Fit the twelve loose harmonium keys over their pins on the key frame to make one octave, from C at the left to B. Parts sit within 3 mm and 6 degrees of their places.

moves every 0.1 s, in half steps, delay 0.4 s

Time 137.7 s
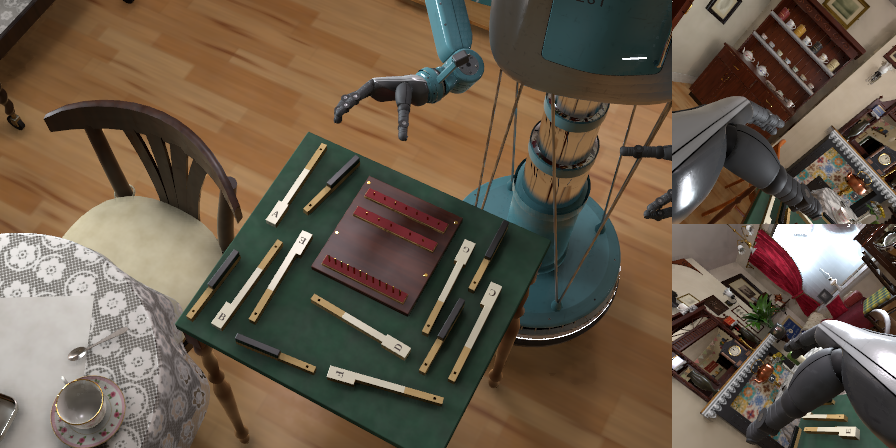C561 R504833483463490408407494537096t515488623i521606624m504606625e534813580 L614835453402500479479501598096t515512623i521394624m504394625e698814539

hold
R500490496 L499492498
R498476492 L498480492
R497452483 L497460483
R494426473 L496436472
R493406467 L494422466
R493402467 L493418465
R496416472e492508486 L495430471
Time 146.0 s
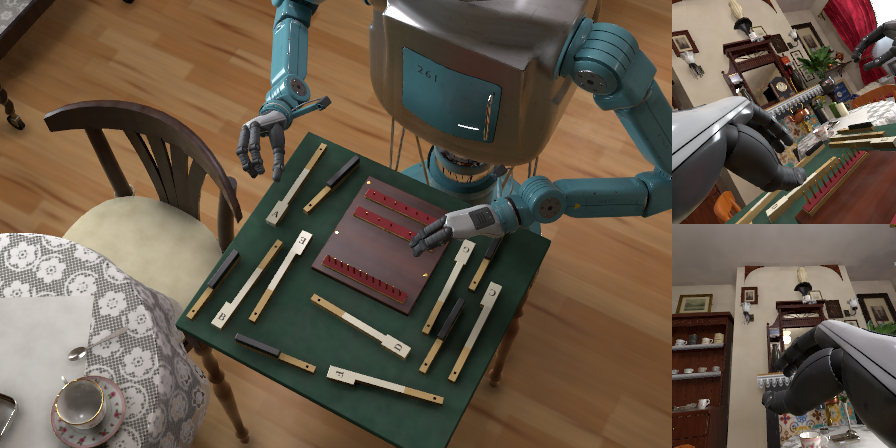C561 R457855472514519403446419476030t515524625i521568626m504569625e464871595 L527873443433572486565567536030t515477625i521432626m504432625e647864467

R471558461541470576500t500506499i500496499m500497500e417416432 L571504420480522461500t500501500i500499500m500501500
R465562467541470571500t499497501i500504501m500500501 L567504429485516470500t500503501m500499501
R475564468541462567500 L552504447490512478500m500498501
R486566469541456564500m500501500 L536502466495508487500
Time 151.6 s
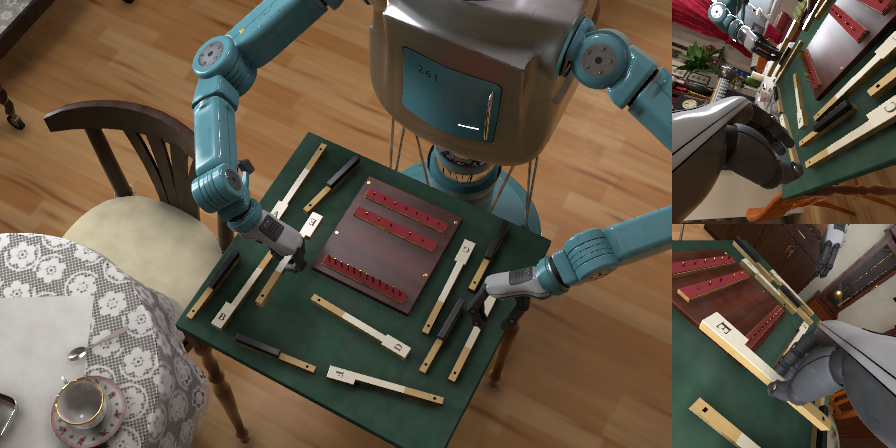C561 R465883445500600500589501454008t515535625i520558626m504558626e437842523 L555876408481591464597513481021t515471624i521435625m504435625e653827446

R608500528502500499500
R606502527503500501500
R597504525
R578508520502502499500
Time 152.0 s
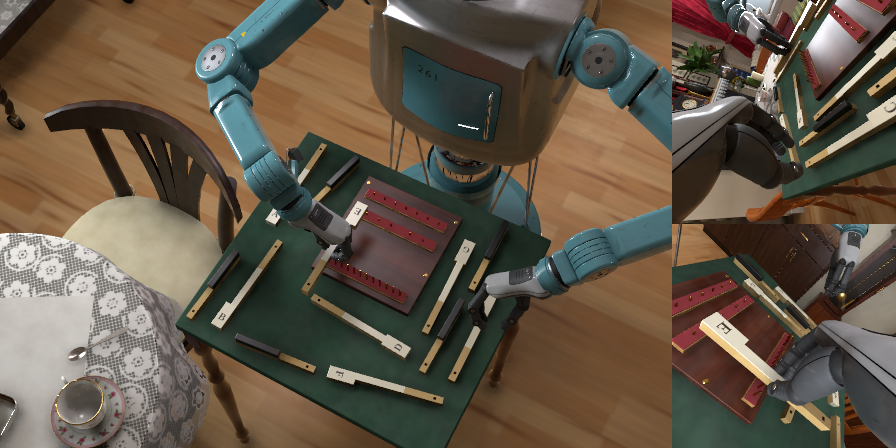C561 R487883450499600502588502453008t515535625i520558626m504558626e437844523 L555876408481591464597512481021t515471624i521435625m504435625e653827446

R555512515
R528512509
R511510503
R502506499
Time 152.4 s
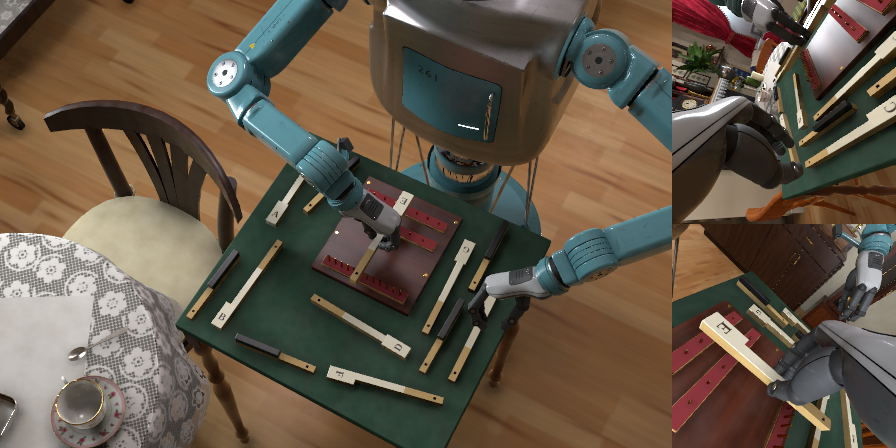C561 R509884455498600503588503453008t515535625i520558626m504558626e443847518 L555876408481591464597512481021t515471624i521435625m504435625e653827446

hold
hold
hold
hold
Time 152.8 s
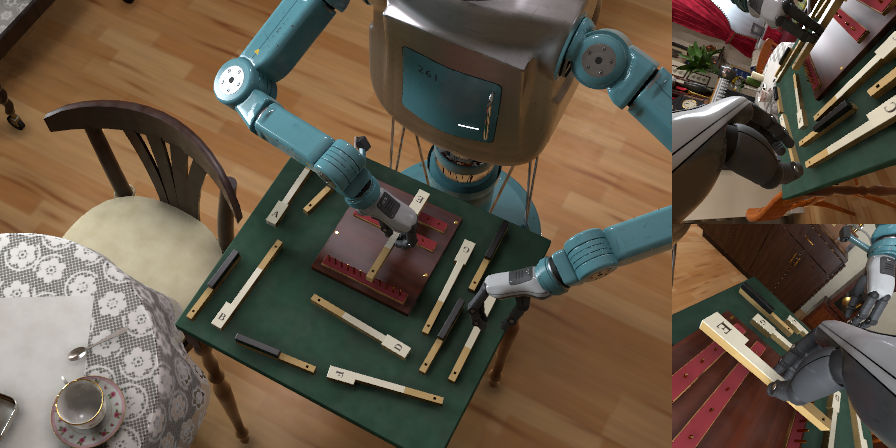C561 R514886457499600503588503452008t515535625i520558626m504558626e446850517 L555876408481591464597512481021t515471624i521435625m504435625e653827446

R500502500498500501500
R500504500498498504500
R499508503
R499508503
R501508502498500501500
R500508500
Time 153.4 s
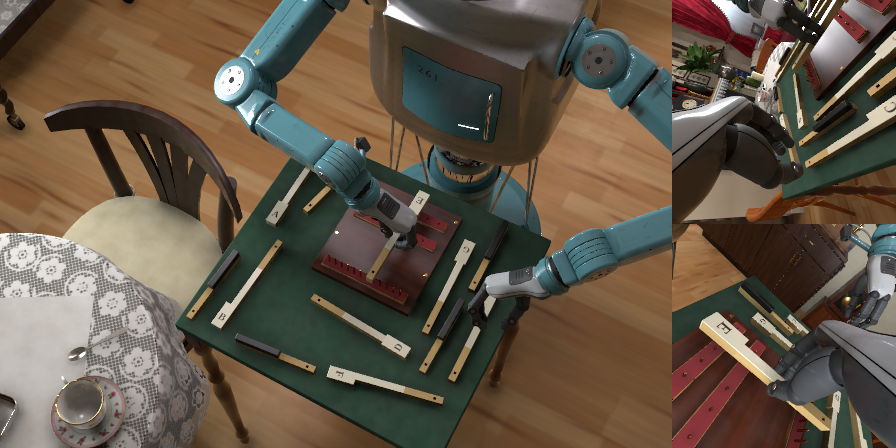C561 R514886457498600503588503452008t515535625i520558626m504558626e446850517 L555876408481591464597512481021t515471624i521435625m504435625e653827446

R500510500
R500512500
R500512500
R500510500
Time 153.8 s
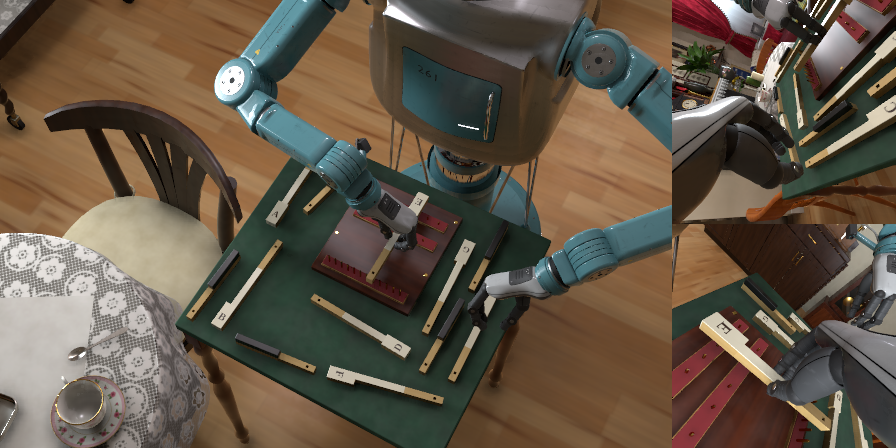C561 R514888457497600502588504453008t515535625i520558626m504558626e446850517 L555876408481591464597512481021t515471624i521435625m504435625e653827446

R500510500
R500510500502500499500
R500512500
R500510500
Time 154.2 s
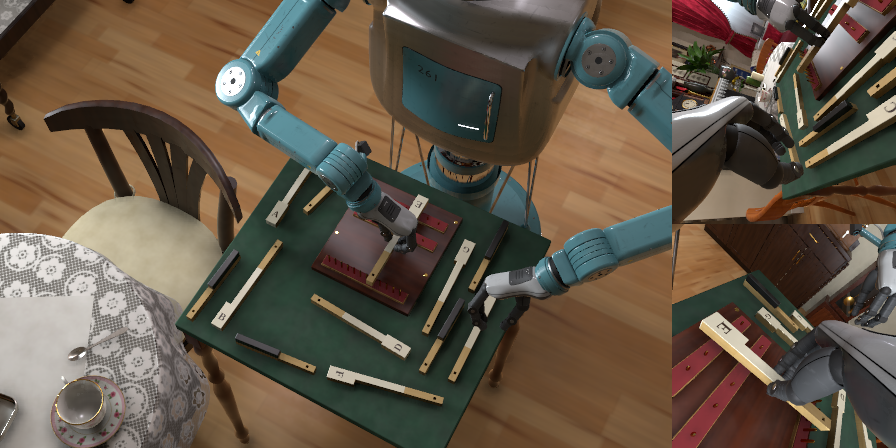C561 R514890457497600502588504453008t515535625i520558626m504558626e446852518 L555876408481591464597512481021t515471624i521435625m504435625e653827446

R500510500
R500508500
hold
hold
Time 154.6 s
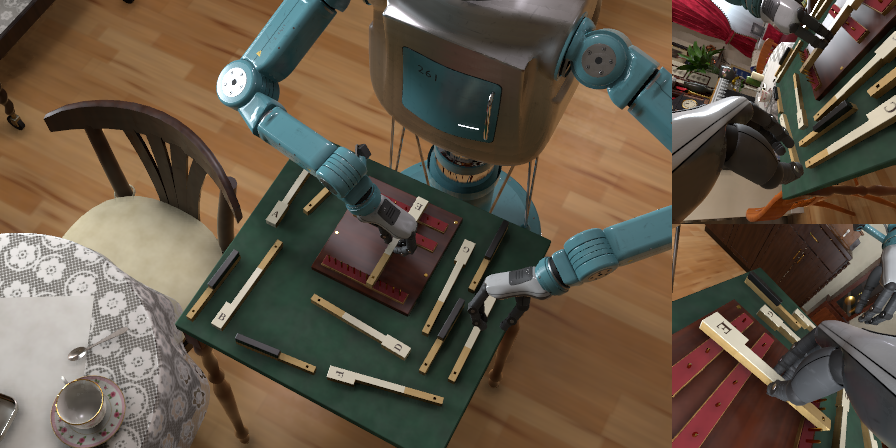C561 R514893457497600502588504453008t515535625i520558626m504558626e446852518 L555876408481591464597512481021t515471624i521435625m504435625e653827446

hold
Rt500488499i500507500m500507500
Rt501486499i499509500m500510500
Rt502486498i499509500m500511500
Rt501493499i500504500m500503500
Rt500503500i501499500m500497500
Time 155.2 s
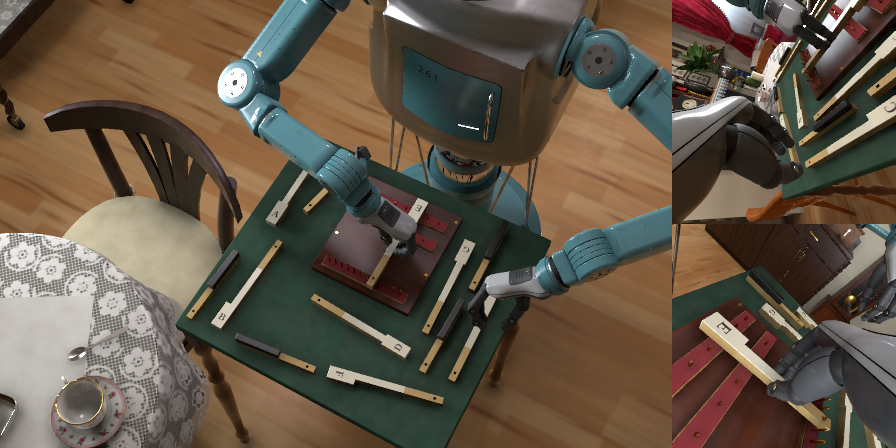C561 R514894457497600502588504453008t515535625i520558626m504558626e447853519 L555876408481591464597512481021t515471624i521435625m504435625e653827446

Rt499507501i502497500
Rt499507501
Rt499505501
Rt500503500
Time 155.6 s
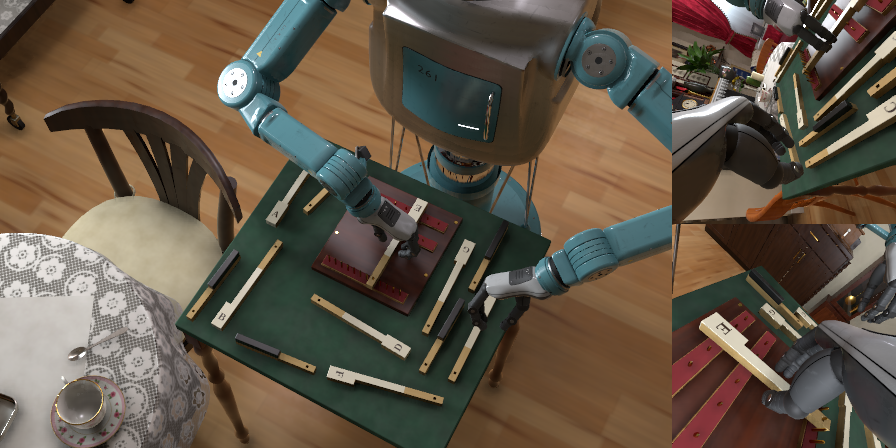C561 R514894457497600502588504453031t516522623i519567626m504568626e447853519 L555876408481591464597513481021t515471624i521435625m504435625e653827446

R500502500
hold
hold
hold
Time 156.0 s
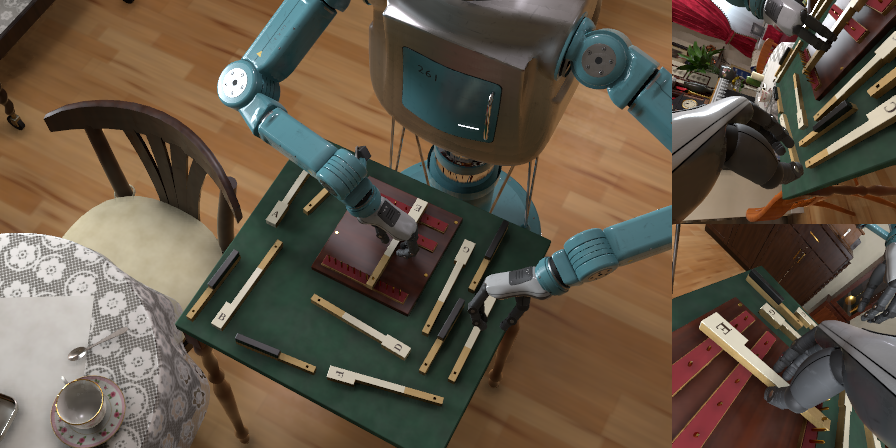C561 R514894457497600502588504453021t515528624i521564626m504564626e447853519 L555876408481591464597512481021t515471624i521435625m504435625e653827446

R500486500t500498500i500502500m500501500
R499470498
R495454496500506500500
R488446491500516500500
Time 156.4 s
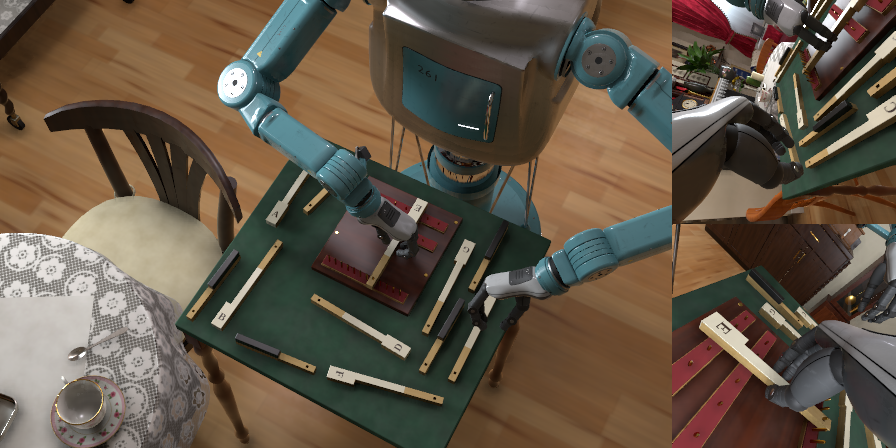C561 R514894457497600502588504453019t515530624i521564626m504564626e447853519 L555876408481591464597512481021t515471624i521435625m504435625e653827446

R472458479498536501500
R457478469497556502500
R443492461494574501500
R432498458492582502500
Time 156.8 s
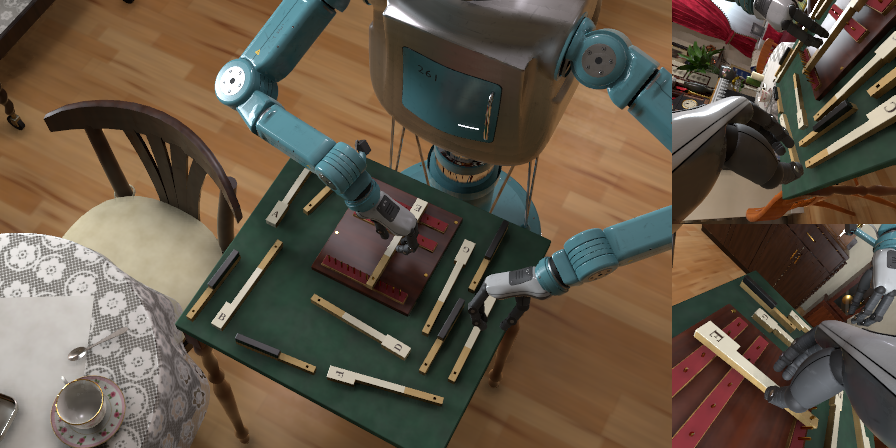C561 R513887456497600502587503450022t515529624i521565626m504565626e446851518 L555876408481591464597513481021t515471624i521435625m504435625e653827446

R426500460494586501500
R424500465493588500500
R423500471491588501500
R422502476491588501500e508514502
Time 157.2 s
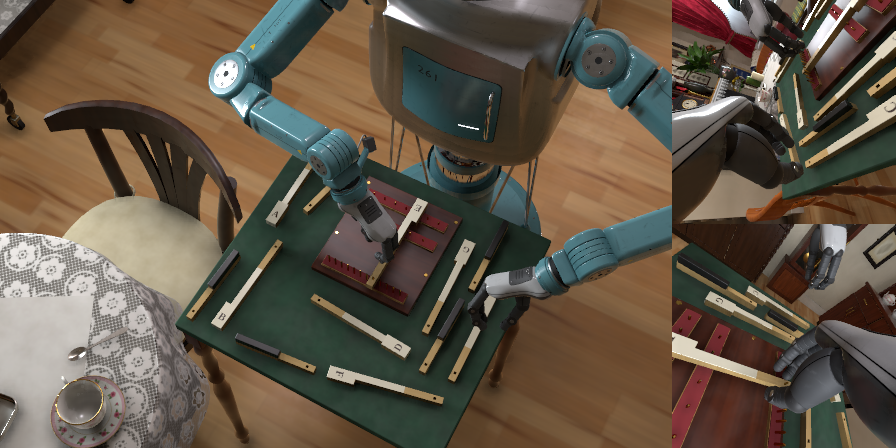C561 R503883450497600500557502418022t515528624i521566626m504565626e443850520 L555876408481591464597513481021t515471624i521435625m504435625e653827446

R422502480493588500500e511512496
R422502485492588498500e517514490
R423500491492588498500e523514487
R426500496494588497500e524512482
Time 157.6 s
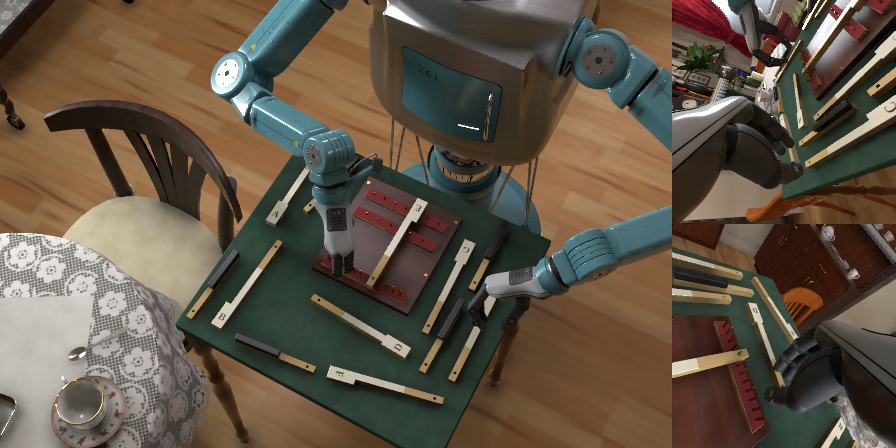C561 R487883443497600497498497400022t515528624i521566626m504565626e443853523 L555876408481591464597513481021t515471624i521435625m504435625e653827446

R432502502494586497500
R438502504494584497500
R450502506495572496500
R462502506496560498500
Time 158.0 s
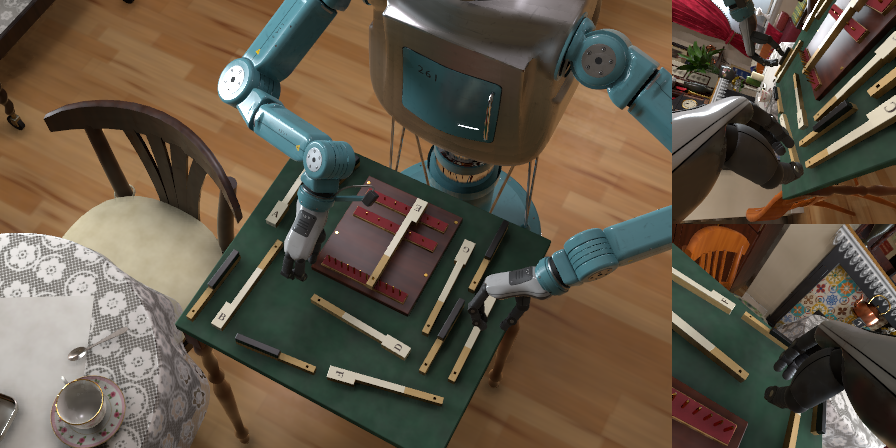C561 R471882440497600494439493421022t515528624i521566626m504565626e446855521 L555876408481591464597512481021t515471624i521435625m504435625e653827446

R471502505496550498500e503478477
R471502505495556496500e462418466
R459504510494572494500e450382457
R452512514494582494500e473400460
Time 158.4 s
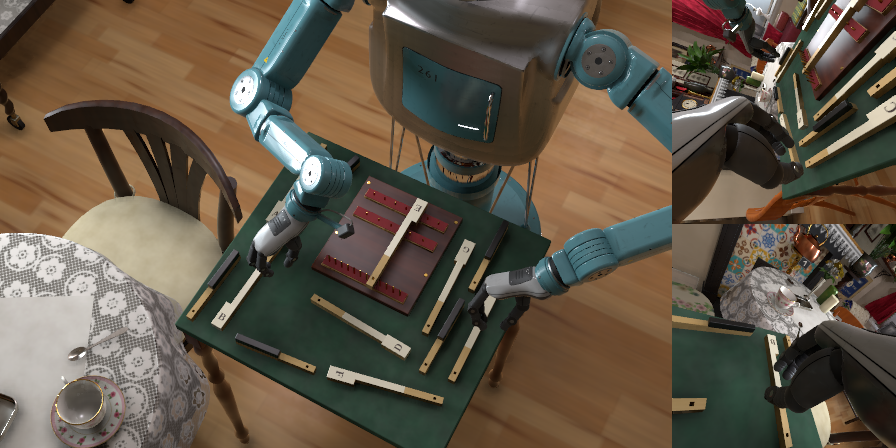C561 R459883441496600491406493465022t515528624i521566626m504565626e452857517 L555876408481591464597512481021t515471624i521435625m504435625e653828446

R460520511493580492500e500442468
R473524506493566492500e512474477
R483522503496546493500e512490484
R492514502498524497500
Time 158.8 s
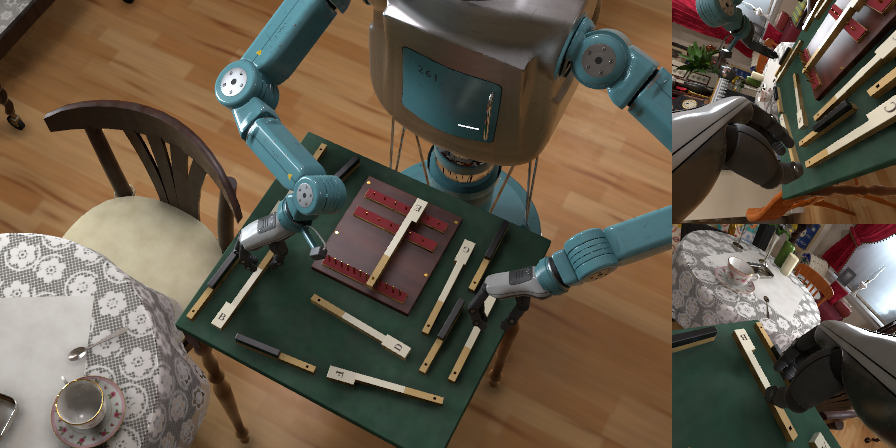C561 R451884442495599489401496511022t515528624i521566626m504565626e447844511 L555876408481591464597512481021t515471624i521435625m504435625e653827446

R497506502499510498500
R500502500500502500500
hold
hold
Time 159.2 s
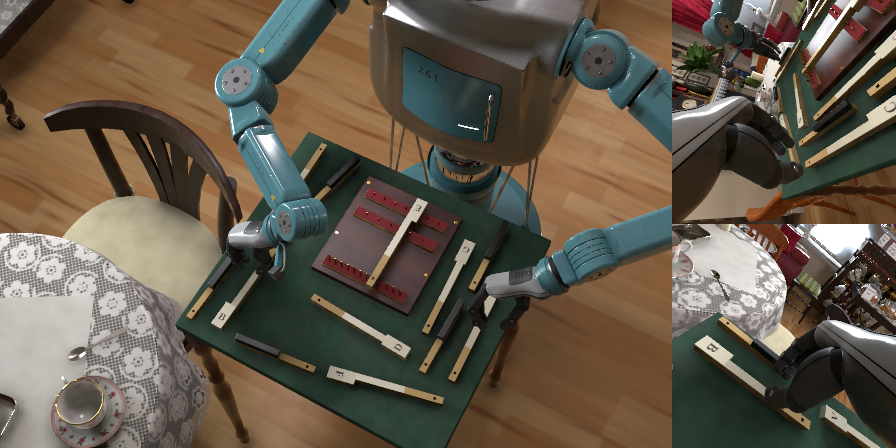C561 R446888444495599488414502550022t515528624i521566626m504565626e448836505 L555876408481591464597512481021t515471624i521435625m504435625e653828446

R498512497505500497500
R496524493511500496500
R497540490517498493500
R497548490517498493500
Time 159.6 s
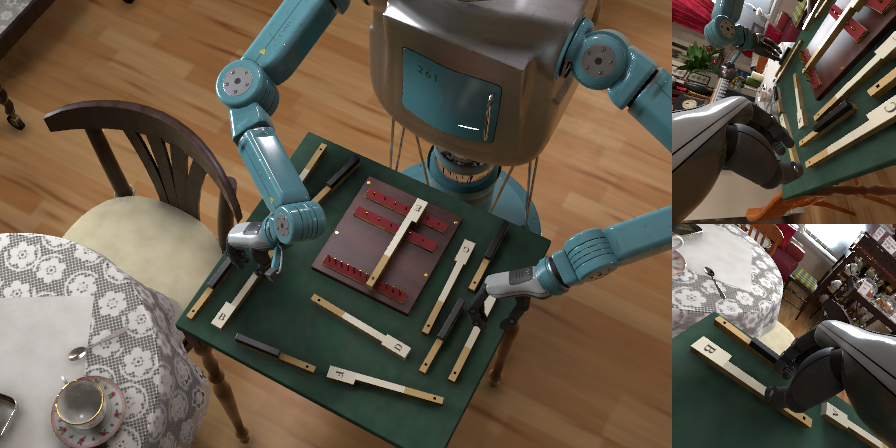C561 R446889444495599488415502552022t515528624i521566626m504565626e449837505 L555876408481591464597513481021t515471624i521435625m504435625e653828446

R497542495511500496500
R498528497
R500514500
hold
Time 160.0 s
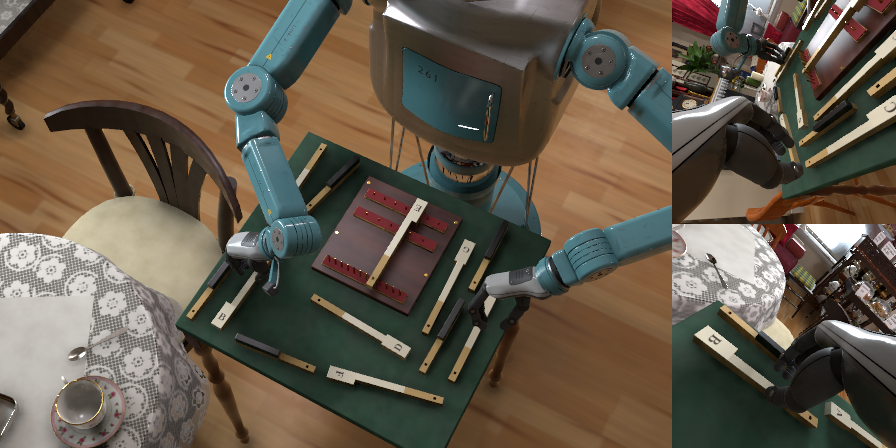C561 R446895443499600497415501552022t515528624i521566626m504565626e453837502 L555876408481591464597512481021t515471624i521435625m504435625e653828446

hold
hold
Rt500508500i500491500m500492500
hold
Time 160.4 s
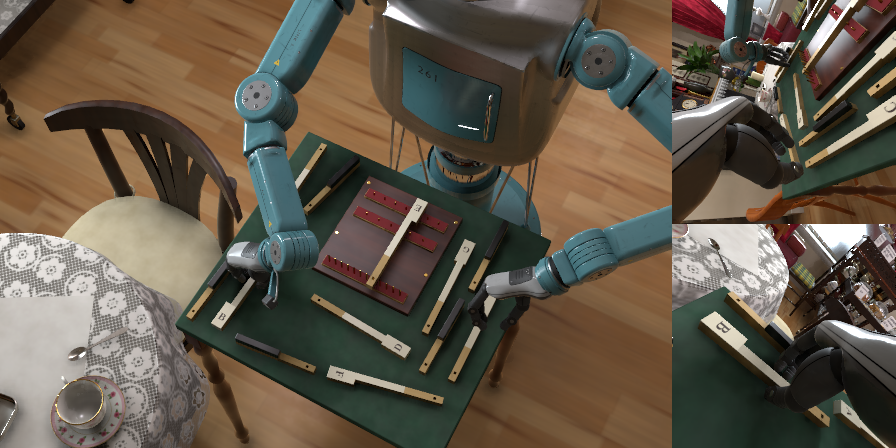C561 R445900442500600500415500552022t515528624i521566626m504565626e457839500 L555876408481591464597512481021t515471624i521435625m504435625e653828446

hold
Rt500504500
Rt500506500i500497499m501497499
Rt500509498i500495498m501495497
Rt500511498i499494498m501494497
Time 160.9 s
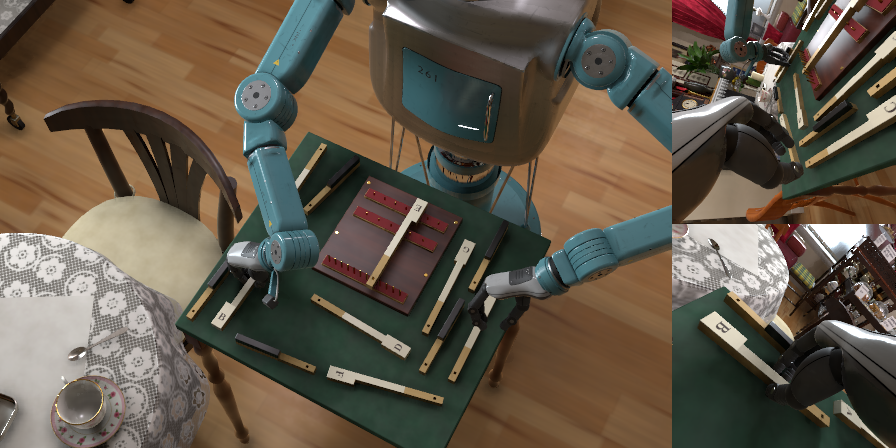C561 R445900442500600500415500552011t515533624i521560626m504559626e457839500 L555876408481591464597513481021t515471624i521435625m504435625e653828446

Rt500512496i499493497m501494496
Rt500514495i499493497m500493497
Rt499512495i499492497
hold
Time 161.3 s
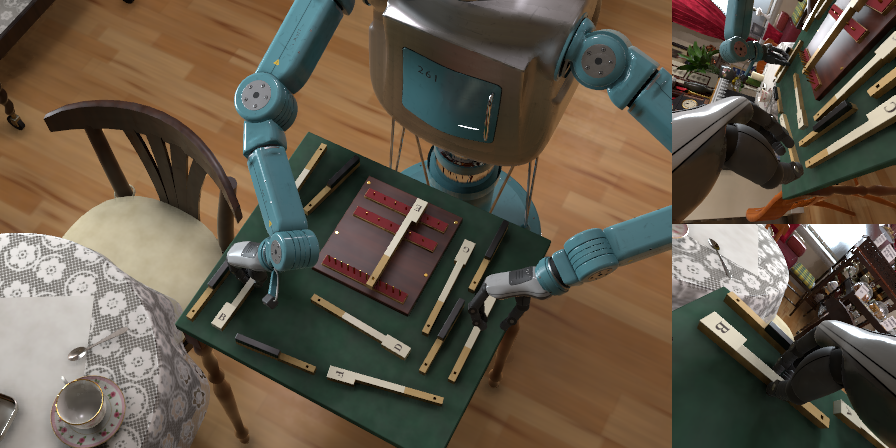C561 R445900442500600500415500552008t515535625i521558626m504558626e457839500 L555876408481591464597513481021t515471624i521435625m504435625e653828446

hold
hold
R500480500
R500458500500498500500
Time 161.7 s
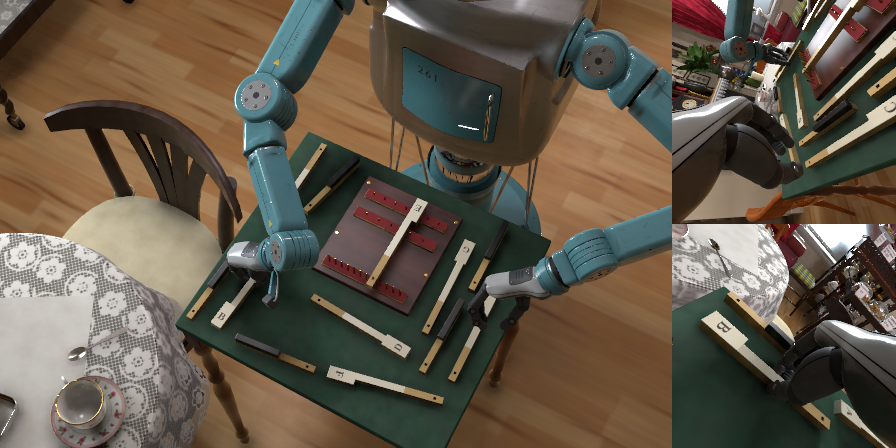C561 R445900442500600500415500552008t515535625i520557625m504557625e457839500 L555876408481591464597512481021t515471624i521435625m504435625e653828446

R499432498500490500500e470452504
R502418499500480500500e459428505
R506436503500458500500e451434519
R512466505502436499500e449458532
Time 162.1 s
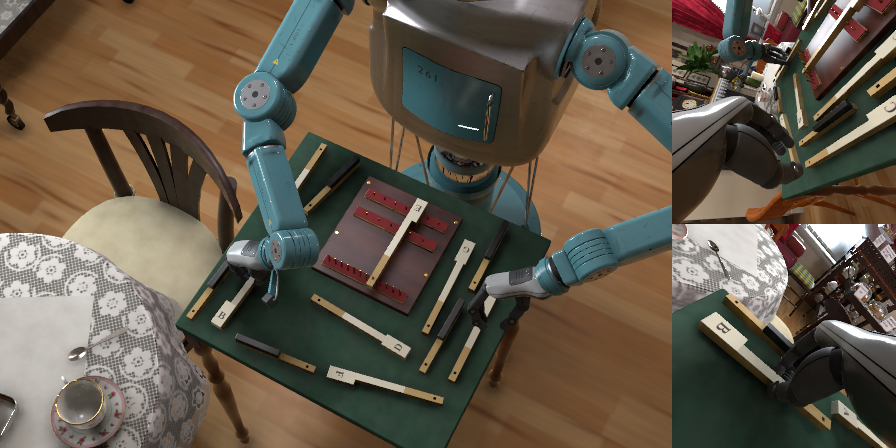C561 R445897442500600500415500552008t514534625i520557625m504557625e457839500 L555876408481591464597513481021t515471624i521435625m504435625e653828446

R518490503502418499500e450476541
R526498501502410499500e452484544
R533498502502408499500e455484547
R538500506502406499500e458484547
